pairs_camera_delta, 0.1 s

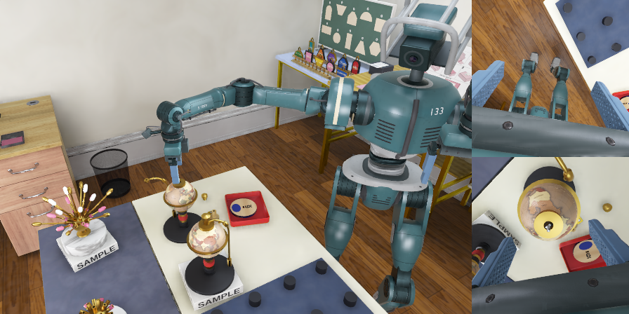R -192 44 1180, 1 83 55, -4 -55 83, 92. L 464 52 761, 1 83 55, -96 -15 24, 110. Base. Camera 1723, -1 -83 -55

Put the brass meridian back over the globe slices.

R: position x=-29 y=-17 z=+10 rotation rx=+1.0 ry=-10.2 rz=-8.9 grip=-5 | L: position x=-1 y=+0 z=+0 | base forward=+0 left=+0 turn_left=+0.0
